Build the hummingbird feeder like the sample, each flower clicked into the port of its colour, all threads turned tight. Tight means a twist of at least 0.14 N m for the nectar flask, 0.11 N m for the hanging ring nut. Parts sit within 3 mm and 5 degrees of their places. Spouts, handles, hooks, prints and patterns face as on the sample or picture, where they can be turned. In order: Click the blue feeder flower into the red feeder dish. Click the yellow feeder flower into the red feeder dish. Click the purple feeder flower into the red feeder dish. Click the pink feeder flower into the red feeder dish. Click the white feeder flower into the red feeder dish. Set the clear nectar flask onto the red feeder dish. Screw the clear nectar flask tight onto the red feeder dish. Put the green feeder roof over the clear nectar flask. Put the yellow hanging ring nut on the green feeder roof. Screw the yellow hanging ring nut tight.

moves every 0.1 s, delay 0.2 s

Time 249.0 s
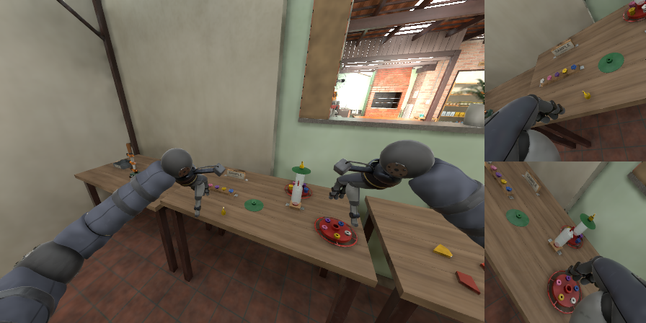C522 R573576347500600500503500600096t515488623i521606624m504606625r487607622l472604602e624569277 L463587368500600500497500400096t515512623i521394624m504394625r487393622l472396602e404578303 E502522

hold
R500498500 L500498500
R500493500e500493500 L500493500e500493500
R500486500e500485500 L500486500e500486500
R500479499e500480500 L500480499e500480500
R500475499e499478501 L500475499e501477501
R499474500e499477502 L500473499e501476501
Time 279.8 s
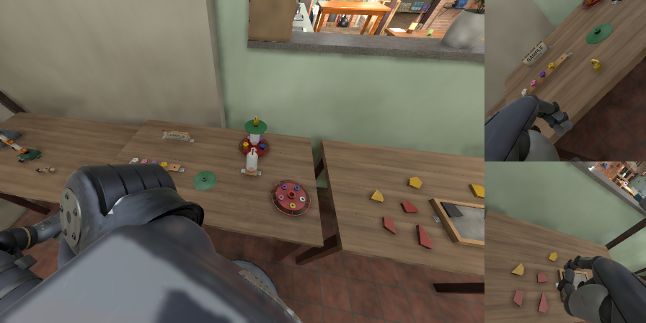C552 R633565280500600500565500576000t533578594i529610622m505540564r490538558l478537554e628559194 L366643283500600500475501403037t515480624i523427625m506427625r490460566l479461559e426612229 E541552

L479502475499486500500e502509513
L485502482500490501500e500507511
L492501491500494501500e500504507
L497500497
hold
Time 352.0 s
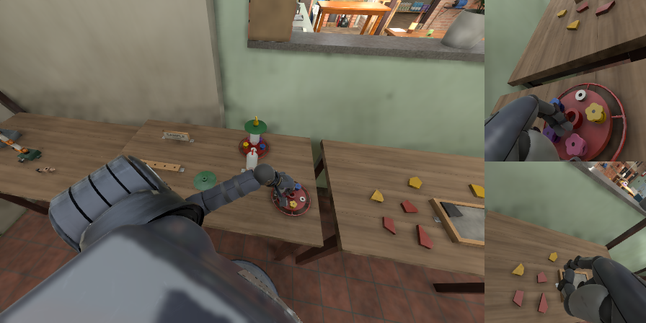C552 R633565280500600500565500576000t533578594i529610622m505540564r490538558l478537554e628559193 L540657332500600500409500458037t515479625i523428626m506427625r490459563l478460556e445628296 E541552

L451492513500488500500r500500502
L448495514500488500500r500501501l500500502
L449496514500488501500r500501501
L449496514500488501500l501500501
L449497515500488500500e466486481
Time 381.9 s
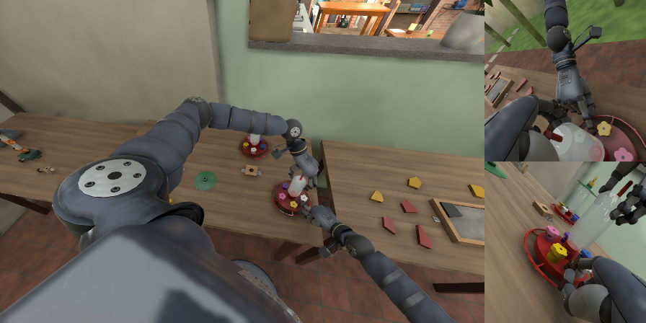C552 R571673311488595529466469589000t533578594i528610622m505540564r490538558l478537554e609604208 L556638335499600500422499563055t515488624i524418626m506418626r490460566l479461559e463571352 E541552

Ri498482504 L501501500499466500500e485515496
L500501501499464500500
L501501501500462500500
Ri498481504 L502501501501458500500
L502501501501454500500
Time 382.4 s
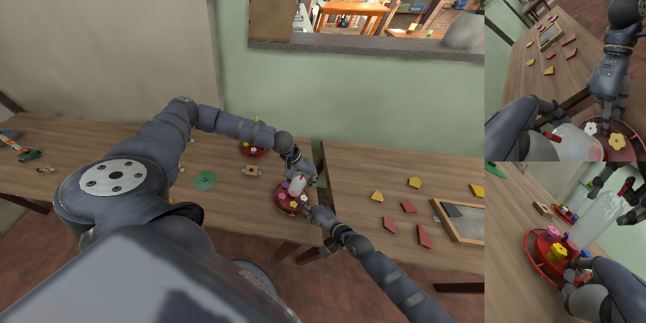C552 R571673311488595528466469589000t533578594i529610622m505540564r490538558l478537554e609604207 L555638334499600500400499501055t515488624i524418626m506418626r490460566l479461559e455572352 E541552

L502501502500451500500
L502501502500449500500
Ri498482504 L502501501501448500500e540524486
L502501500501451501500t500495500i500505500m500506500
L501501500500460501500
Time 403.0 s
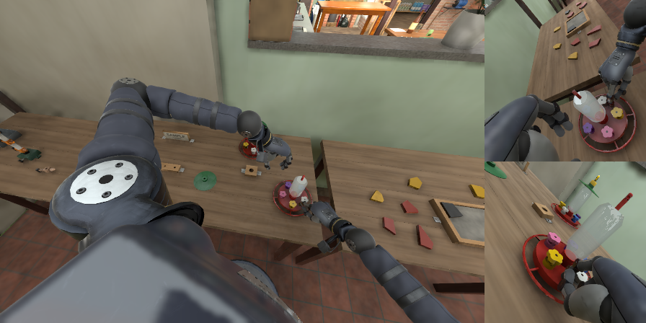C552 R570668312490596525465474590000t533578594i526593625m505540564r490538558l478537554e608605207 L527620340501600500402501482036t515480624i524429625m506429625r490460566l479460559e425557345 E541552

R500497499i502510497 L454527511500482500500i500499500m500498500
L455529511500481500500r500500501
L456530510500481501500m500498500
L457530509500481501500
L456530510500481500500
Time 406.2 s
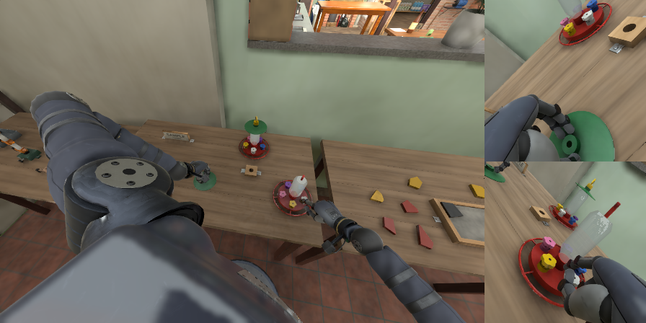C552 R570664311490597524465474590000t533578594i529610622m505540564r490538558l478537554e609603205 L451669357500600500468500405026t515474624i524434625m506433625r490460566l479461560e399554326 E541552

L500500500t500497500i500503500m500504500
Lt500501500i500500499m500504500
Lm500505500
Lt500495499i499504499m500501499l500499499
L500498500t501488498i499506500m500501499r500500497l501499498
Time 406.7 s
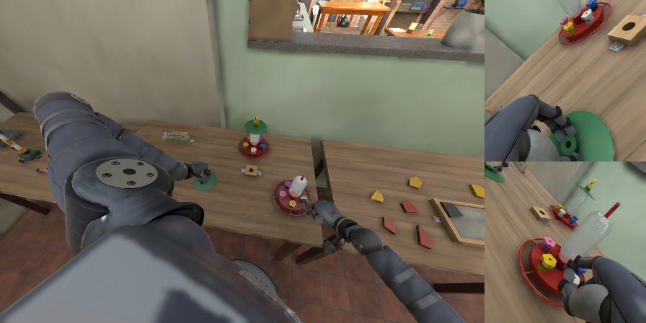C552 R570664311490597524465474590000t533578594i529610622m505540564r490538558l478537554e609603206 L452669357500600500468500405021t515475624i524438625m506439625r490460566l479461560e399554327 E541552

L500497500t500490498i499504500m500500499l501500497
L500493500i499505499m500503499r500500497l501500497
L502490499t501492498i499506498m500504498r500500497
L509486498500501500500r500500497l500500498
L518483496t502491498r500500497l500500498
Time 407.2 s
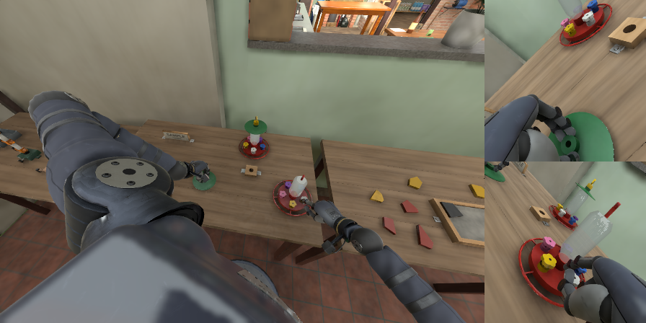C552 R570664311490597524465474590000t533578594i529610622m505540564r490538558l478537554e609603205 L452667357500600500468500405019t515472624i524439626m506438625r490460562l479461556e398553325 E541552

L531481494500502500500r500500497l500499498
L542481492500503500500t502490498r500499497l500499498
L547479491500503500500i499506498l500499498
L546476491500503500500r500499498l500499498
L544473490500503500500
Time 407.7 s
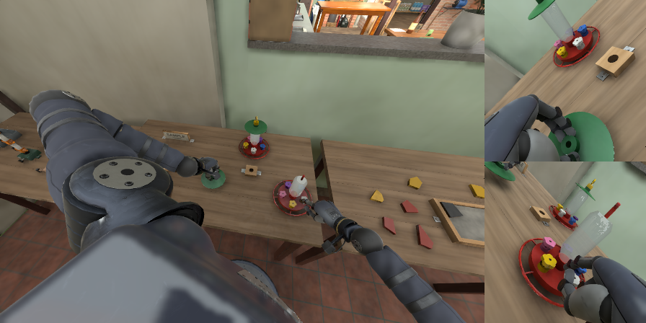C552 R570664311490597524465474590000t533578594i529610622m505540564r490538558l478537554e609603206 L469657354500600500464500407019t515472624i524439626m507438625r490459558l479460553e400554328 E541552

L543472490500503500500t501489497r499499499l500499499
L542471490500502500500i499507498
L542470491500502500500t502488497m499504499r500498499e523505519
L542470491500503500500e528502521
L542470490500503500500m500505498
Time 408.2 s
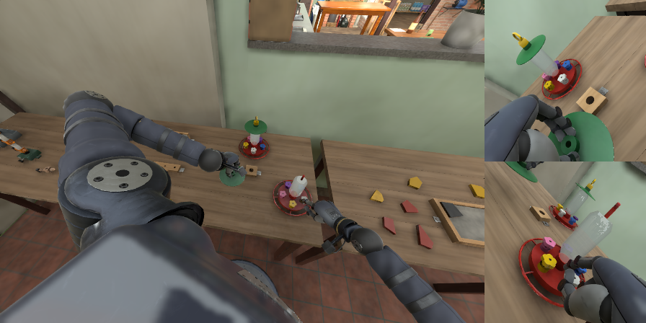C552 R570664311491597524465474590000t533578594i529610622m505540564r490538558l478537554e609603206 L493641349500600500460500409018t515472624i524439626m506438625r490458556l478458551e410558336 E541552

L542470490500503500500
L543471490500503500500
L544473490500503500500
L545474489500503500500
L546476489500503500500e549496516
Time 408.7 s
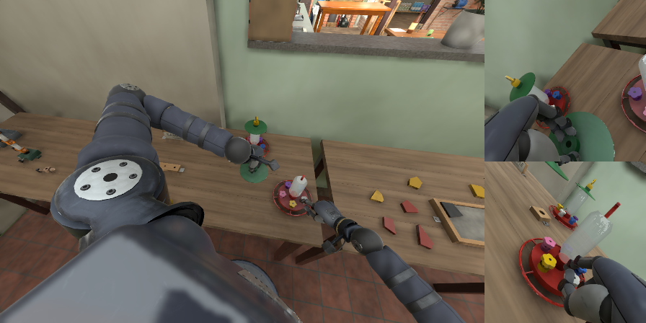C552 R570664311491597524465474590000t533578594i529610622m505540564r490538558l478537554e609603206 L516626344500600500454500411018t515472624i524439626m507438625r490457556l478458551e429560347 E541552

L547480489500503500500e552494513
L548485489500503499500e553497508
L549490488500502499500i498508497m499504499e552500505
L548497489500502500500e552502501
L544503490500502500500e546503498
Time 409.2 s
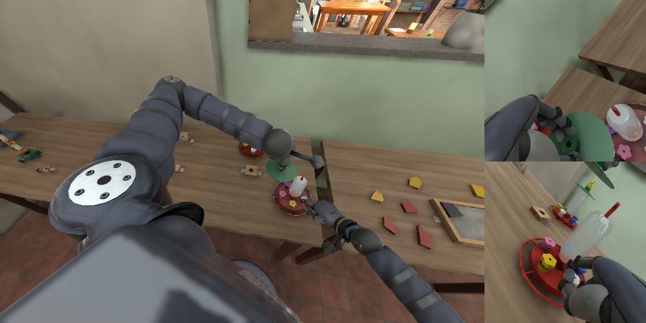C552 R570664311490597524465474590000t533578594i529610622m505540564r490538558l478537554e609603206 L539617338500600500450500413018t515472624i524439626m507438625r490457556l478458551e451558353 E541552

L533506492500502499500e533506496
L521506494500502499500
L510503497
hold
hold
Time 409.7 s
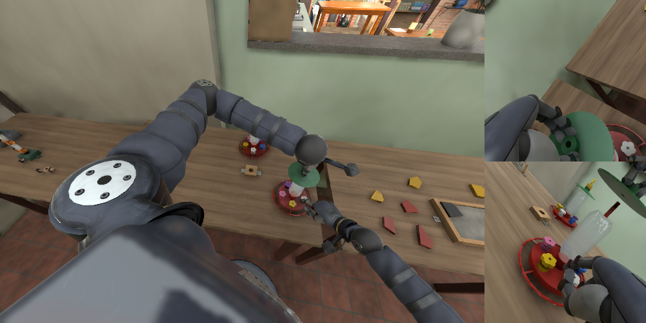C552 R570664311490597524465474590000t533578594i529610622m505540564r490538558l478537554e609603206 L557618334500600500447500415018t515472624i524439625m506438625r490457556l478458551e472560353 E541552

hold
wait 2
L499501501
L500504501
L500506501
L500506501
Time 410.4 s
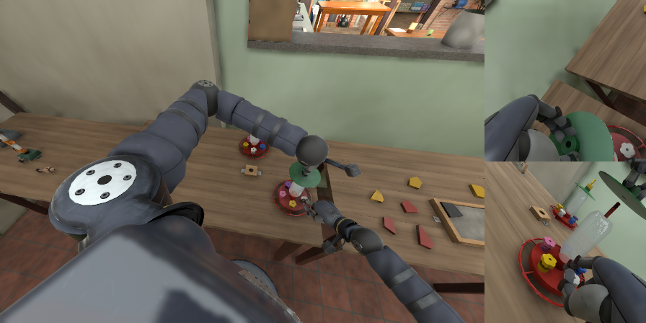C552 R570664311490597524465474590000t533578594i529610622m505540564r490538558l478537554e609603206 L557619335500600500447500415018t515472624i524439625m506438625r490457556l478458551e473560353 E541552

L500505500
L500505500
L500505500
L500505500
L500506499
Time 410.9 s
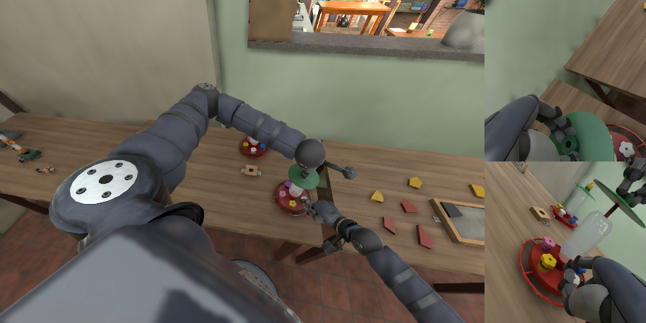C552 R570664311490597524465474590000t533578594i529610622m505540564r490538558l478537554e609603206 L557622335500600500447500415018t515472624i524439625m506438625r490457556l478458551e473562352 E541552

L500506499
L500506500
L500505500
L500505500t500488497
L500505500
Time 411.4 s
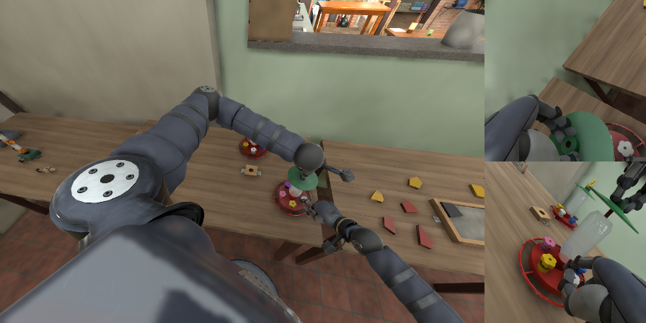C552 R570664311490597524465474590000t533578594i529610622m505540564r490538558l478537554e609603206 L557625335500600500447500415018t515472624i524439625m506438625r490457556l478458551e473564352 E541552

L500506500
L500506500
L500506500
L500505500
hold
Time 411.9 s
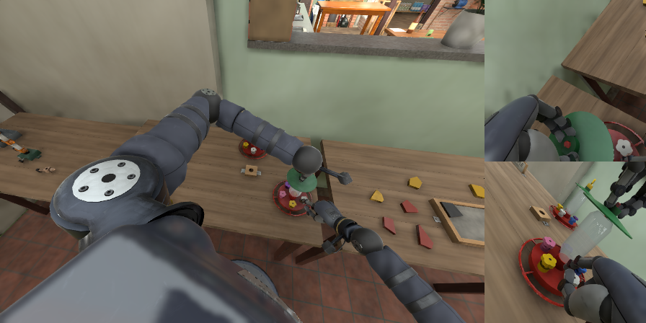C552 R570664311490597524465474590000t533578594i529610622m505540564r490538558l478537554e609603206 L557628335500600500447500415018t514472624i524439625m506438625r490457556l478458551e473566352 E541552

hold
Lt502492498i499505498m500502499
Lt500498500i500501500m500501500
Lt500501500i500499500m500499500
Lt500502500i500498500m500497500
Lt500503500i500496500m500496500
Lt500505500i500493500m500493500r500501501l500500501
Lt501503500i500492500m500492500r500502504l501502503
Lt501501500i500495500m501493500l500501503
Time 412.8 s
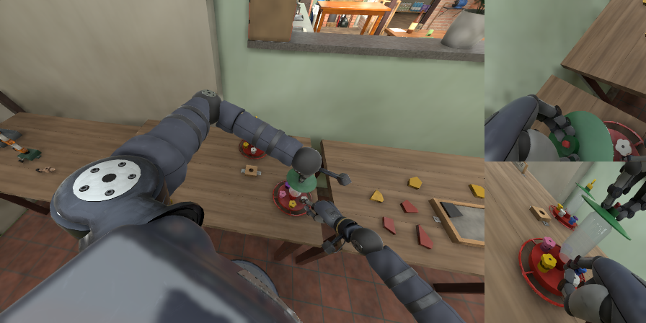C552 R570664311490597524465474590000t533578594i529610622m505540564r490538558l478537554e609603206 L557629335500600500447500415025t514476624i524436625m506435625r490457556l478458551e473566352 E541552

Lt501499500m501498500r500501506l501502505
Ll500501503
Lm500502500r500501504l500500503
L500499500r500500502l500500502
L500497500r500500502e501494501
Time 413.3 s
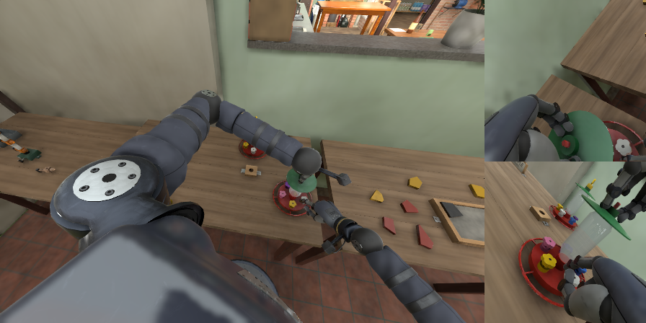C552 R570664311490597524465474590000t533578594i529610622m505540564r490538558l478537554e609603206 L557629335500600500447500415033t515477624i524430625m507429625r490459563l478461557e473566352 E541552

L500493500r500500502l500500501
L500489500l501500501
L499486500
L495484501500498500500t500504500i500496500m500496500
L483484504500495501500
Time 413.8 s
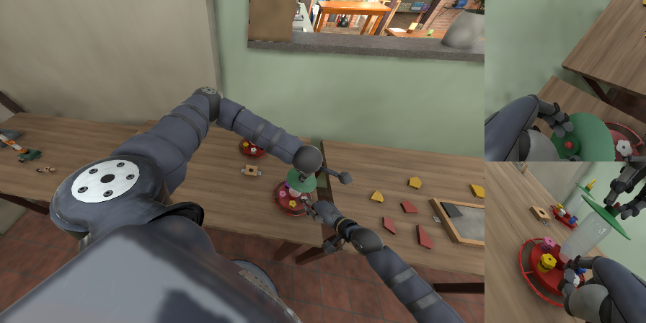C552 R570664311490597524465474590000t533578594i529610622m505540564r490538558l478537554e609603206 L557626335500600500447500415032t515477624i524430625m506430625r490460566l479461559e473563352 E541552

L469487507500491501500
L457494511500488500500
L449501513500486500500e459498502
L446507513500485500500e456497500
L447510513500485500500
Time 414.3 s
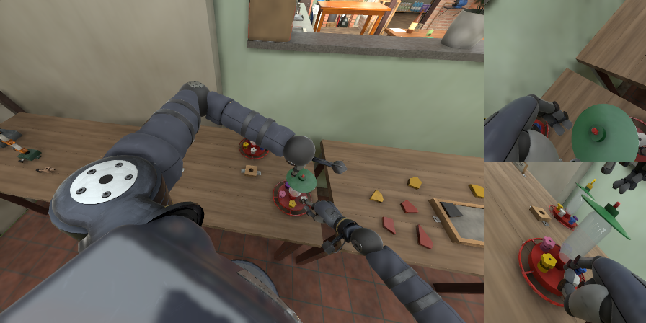C552 R570664311490597524465474590000t533578594i529610622m505540564r490538558l478537554e609603206 L542620338500600500460500408040t515481624i524426625m506426625r490460566l479461559e459561353 E541552

L447513512500486501500
L448515511500486501500
L448517510500486500500
L448519509500485500500
L449520508500485501500
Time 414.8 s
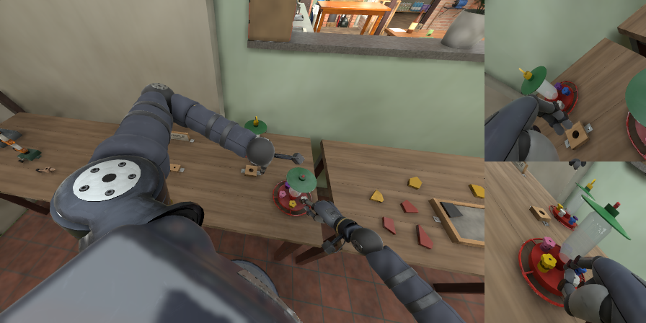C552 R570664311490597524465474590000t533578594i529610622m505540564r490538558l478537554e609603206 L514626345500600500486500401040t515481624i524426625m506426625r490460566l479461559e434562349 E541552

L450521507500486501500
L450521506500486500500
L449522503500486500500
L449522501500486500500
L449522499500485500500
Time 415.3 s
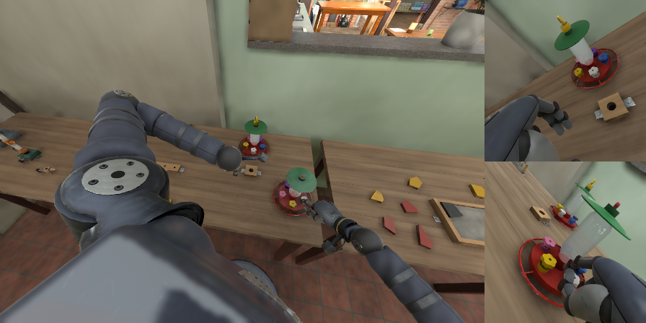C552 R570664311490597524465474590000t533578594i529610622m505540564r490538558l478537554e609603206 L489636348500600500511500401040t515481624i524426625m506426625r490460566l479461559e417562341 E541552

L449521497500485501500
L449521495500486501500
L450520492500486500500
L449518488500485500500
L449516485500485500500
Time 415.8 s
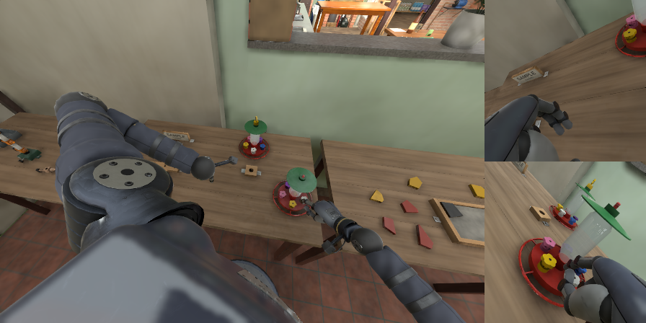C552 R570664311490597524465474590000t533578594i529610622m505540564r490538558l478537554e609603206 L458649346500600500539500408040t515481624i524426625m506426625r490460566l479461559e401555329 E541552

L450514482500486500500
L451512478500486500500e487488486
Re502497502 L452509476500486501500e488489485
L455506474500486501500
L461504476500487500500
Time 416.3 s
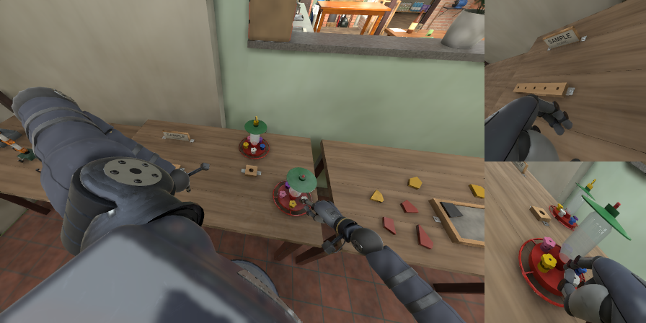C552 R570664311490597524465474590000t533578594i529610622m505540564r490538558l478537554e610602206 L431657336500600500563500422040t515481624i524426625m506426625r490460566l479461559e394548321 E541552

L472502480499491500500
L483500487500495500500
L493500493
L498500498500499501500
hold
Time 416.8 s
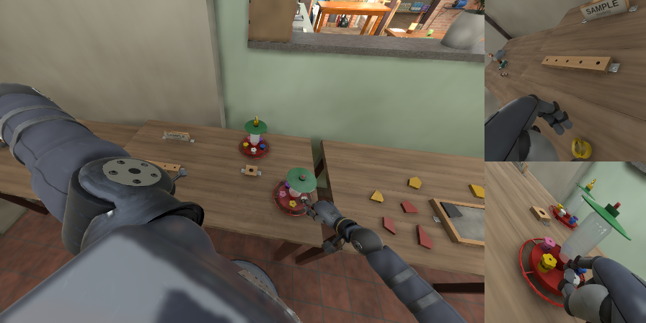C552 R570664311490597524465474590000t533578594i529610622m505540564r490538558l478537554e610603206 L416659326500600500575500434040t515481624i524426625m506426625r490460566l479461559e392545317 E541552

L501500501
L501502501
L501509503
L501517503t500498500
L500523502t501493499i500502500m500502500r500500499
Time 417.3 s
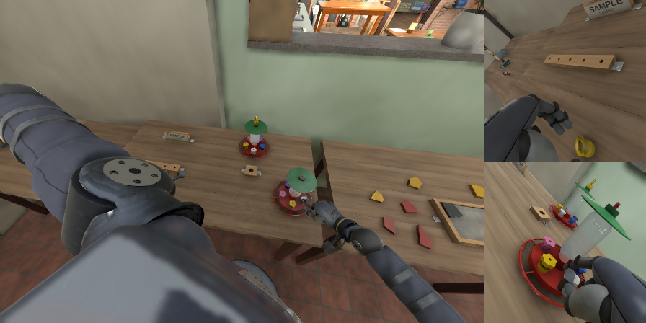C552 R570664311490597524465474590000t533578594i529610622m505540564r490538558l478537554e610603206 L416660326500600500575501434040t515481624i524426625m506426625r490460566l479461559e393547319 E541552

L500524501499500500500t500494500i500504500m500504500r499500500
L500519500i500504500m500504500
L500511500499500500500t500497500i500504500m500504500
L499505500t500497500i500504500m500504500
L500501501t500496500i500504500m500504500
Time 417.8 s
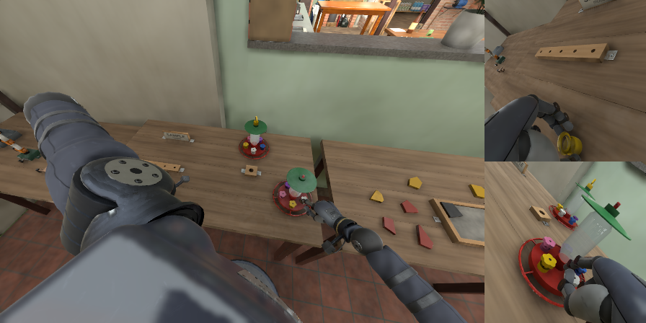C552 R570664311490597524465474590000t533578594i529610622m505540564r490538558l478537554e610602206 L416670327500600499575500434030t515475624i524430625m506430625r490460566l479461559e398555325 E541552

Li500504500m500504500
Lt500496500i500504500m500504500
L500500500t500501500i500504500m500499500
Li500502500
Lt500494498m500503499r500500499
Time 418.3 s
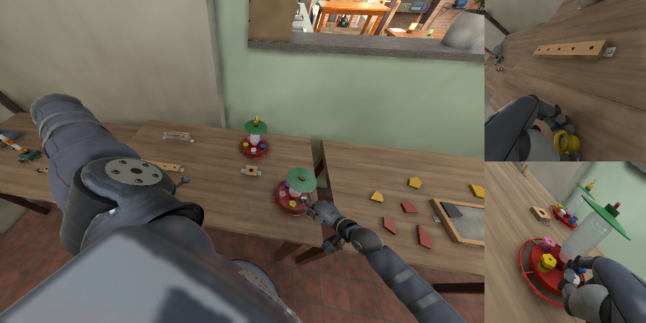C552 R570664311490597524465474590000t533578594i529610622m505540564r490538558l478537554e610602206 L416671327500600499575499434021t515471625i524435625m506435625r490460566l479461559e398555325 E541552

Lt501486497i499503499m500506499r500500497l500500498
L500499500t501491498i499502499m500504499
L500498500t501492498i499504498m500505498r500500497l501500497
L500497499t501491498i499506499r500500497
L500494499501500500500t501490497i499506498m499506498l501499498
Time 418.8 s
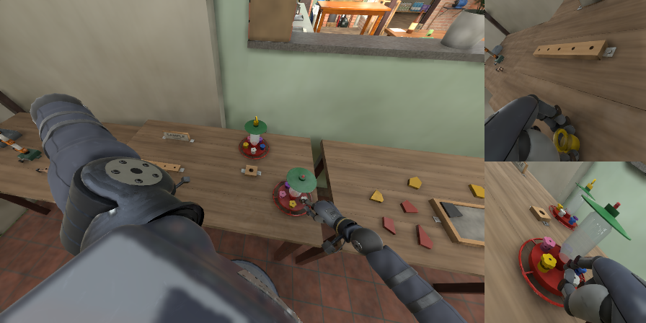C552 R570664311490597524465474590000t533578594i529610622m505540564r490538558l478537554e610602206 L416671327500600499575499434019t515469624i524436625m507435625r490460564l479461558e398555325 E541552

L504491501501501500500t501489497r500500497l500500498e495494494
L514488505500505500500l500500498e495494493
L527488510500509500500t500489497i499505499r500499497l500500498
L539491515500512500500
L548493518500515500500r500499498l500499498
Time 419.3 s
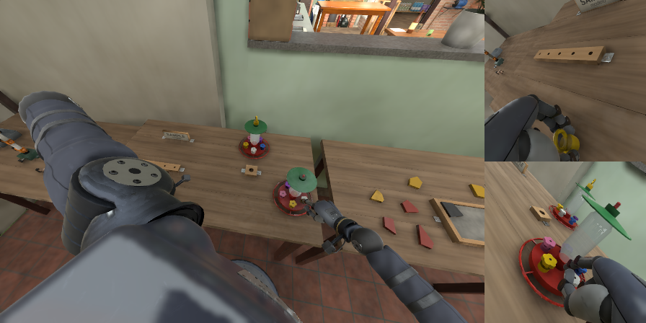C552 R570664311490597524465474590000t533578594i529610622m505540564r490538558l478537554e610602206 L418667328500600499573500432018t516469624i524436625m506436625r490460560l479460554e396552323 E541552

L553490518500516500500
L552487516500516500500
L552484515500516500500r500499499l500499499
L551481513500515500500
L550478512500515499500
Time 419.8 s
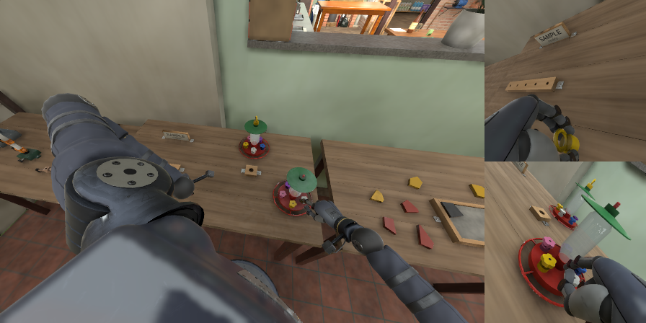C552 R570664311491597524465474590000t533578594i529610622m505540564r490538558l478537554e610602206 L446660338499600499550500413018t515469624i523436625m506435625r490459557l478459552e403558330 E541552

L550477511501516499500t500490497r500499499
L550476509501516500500
L549475507500516500500
L549474506500516500500
L549474504500515500500
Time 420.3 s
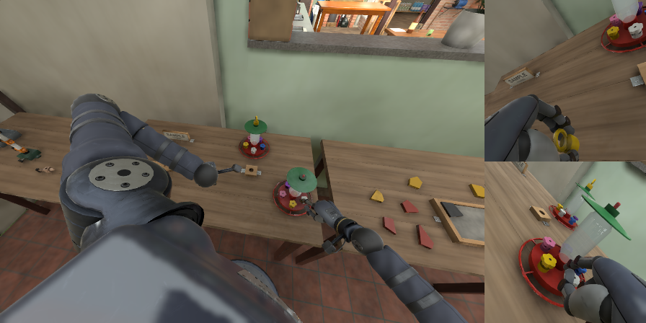C552 R570664311491597524465474590000t533578594i529610622m505540564r490538558l478537554e610602206 L470649344499600500526500403018t515469624i523436625m506435625r490458556l478458551e410561336 E541552

L550474502500515499500
L550475501500516499500
L550475500500516500500
L550476498500515500500e535496516
L551477496500515499500
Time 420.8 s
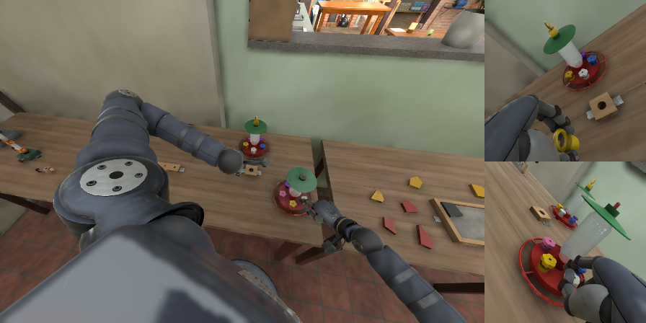C552 R570664311491597524465474590000t533578594i529610622m505540564r490538558l478537554e610602206 L500634346500600500493500400018t515469624i523436625m506435625r490458556l478458551e426562346 E541552

L552479494500516499500
L552481491500516500500
L552483489500515500500e544495509
L553487487500515500500e544496507
L552491486500515499500e542496504
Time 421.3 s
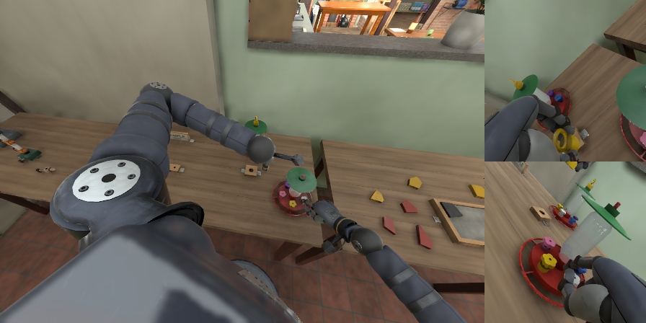C552 R570664311490597524465474590000t533578594i529610622m505540564r490538558l478537554e610602206 L525624344500600500467500405018t515469624i523436625m506435625r490458556l478458551e443561352 E541552

L550495484500515499500
L543498485500513500500t499488497i499506498m501507497
L531500488500510500500
L519501492500506499500t500487496i499507498m500508497
L508501497t501485495
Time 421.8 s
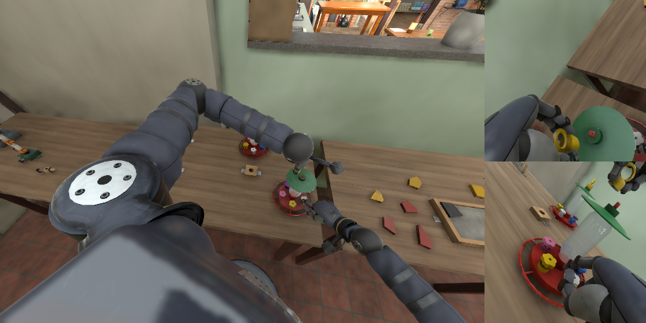C552 R570664311490597524465474590000t533578594i529610622m505540564r490538558l478537554e610603206 L554620336499600500442499419018t514469624i523437625m506436625r490458556l478458551e469560353 E541552

L501500499
hold
hold
L500500500
hold
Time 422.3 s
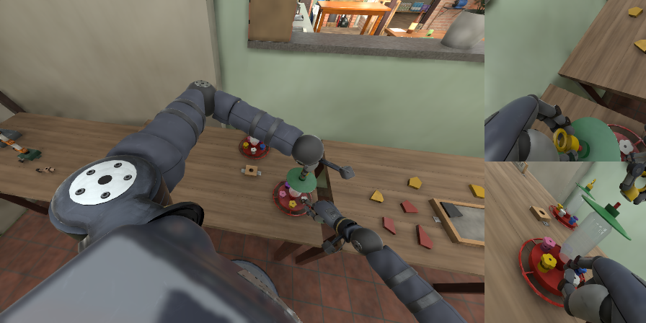C552 R570664311490597524465474590000t533578594i529610622m505540564r490538558l478537554e610602206 L557620335500600500439500421018t514469624i523437625m506436625r490458556l478458551e471561353 E541552

R499505498 L500502500500504500500
R498511497 L500505500500508500500
R498514497500501500500 L499507500500510500500
R499513499 L499507500500510500500
R500508500 L500507499500507500500e495499501
R500503500 L500507500t502486496i499507498
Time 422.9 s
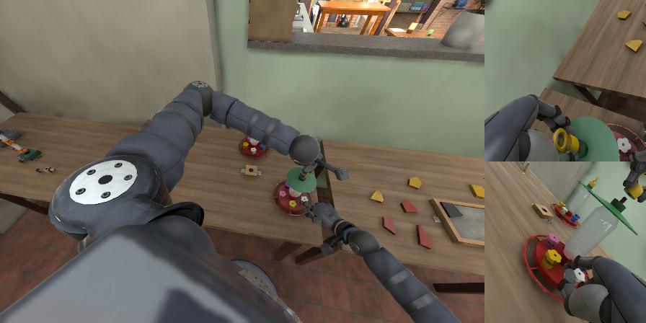C552 R570668310491597524466474590000t533578594i529610622m505540564r490538558l478537554e608604206 L557622335500600500432500427018t514469624i523437625m506436625r490458556l478458551e468561353 E541552

L500505500
hold
hold
R500505499 L500501500500511500500
R501509499 L500502500500523500500
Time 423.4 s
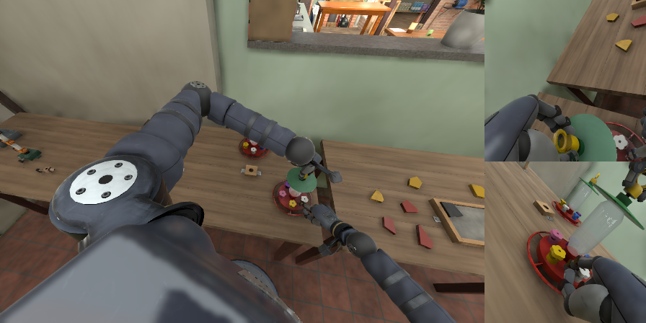C552 R570670310491597524466474590000t533578594i529610622m505540564r490538558l478537554e608605206 L557624334500600500427500431018t514469624i524437625m506436625r490458556l478458551e467561353 E541552

R501511498 L499502500500534500500e480488502
R501509498 L499502500499542501500e484479502
R501510497 L499502501499541501500
R501510498 L500502501500535500500e497483501
R500511498i499495502 L500501501500531500500
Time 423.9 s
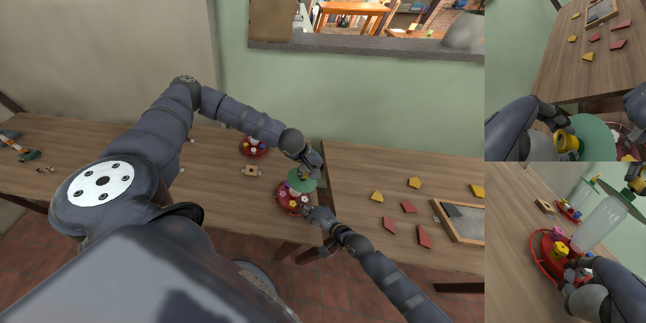C552 R570674310490596526466472590000t533578594i529613620m505540564r490538558l478537554e608605206 L557625335499600500402499479017t515469624i524437625m506436624r490458556l478458551e459555354 E541552

R500510498 L500501501499530500500
R501510499 L500501501499531500500
L500501501500531500500e507506500
Ri499491503 L501501501500532500500
Ri499490504 L501501501500537500500
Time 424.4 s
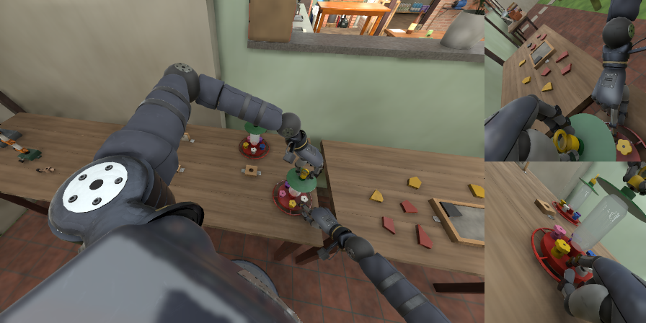C552 R570674310489596528466470589000t533578594i529617618m505540564r490538558l478537554e608605206 L557625335500600501407500536017t515469624i524438625m506436624r490458556l478458551e461552355 E541552

L501501501499544500500e528516497
Ri499489505 L501501501499549500500
Ri499488505 L501501500500551500500
Ri499487505 L501501500501553500500e549504489
Ri499486505 L501501501501553501500
